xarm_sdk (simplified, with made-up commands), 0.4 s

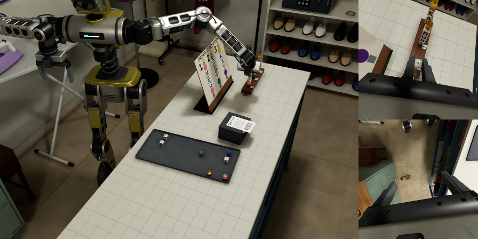R 357 -69 332, 0 0 -100, 0 100 0, 110. L -137 729 113, -63 12 -77, 19 98 0, 17. Base. Camera 1460 680 1113, -75 -16 -64, -18 98 -4
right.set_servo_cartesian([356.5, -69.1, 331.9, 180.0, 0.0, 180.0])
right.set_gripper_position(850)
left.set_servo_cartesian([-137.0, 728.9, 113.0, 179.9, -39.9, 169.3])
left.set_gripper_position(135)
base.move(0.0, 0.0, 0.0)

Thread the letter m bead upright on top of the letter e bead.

right.set_servo_cartesian([356.4, -69.6, 332.1, 180.0, 0.0, 180.0])
left.set_servo_cartesian([-137.4, 728.5, 107.4, 179.8, -39.8, 169.3])
left.set_gripper_position(88)
